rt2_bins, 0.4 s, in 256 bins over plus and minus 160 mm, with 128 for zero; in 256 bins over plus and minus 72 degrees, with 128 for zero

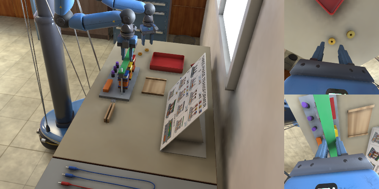R 321 -270 947, 0 0 -100, 97 -25 0, 29. L 467 109 844, 0 0 -100, -96 -27 0, 46. Base. Camera 272 -1534 1672, 9 79 -61, 100 -8 4

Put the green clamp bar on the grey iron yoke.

0 128 128 128 128 128 128 253 128 126 107 128 128 128 131 128 128 128
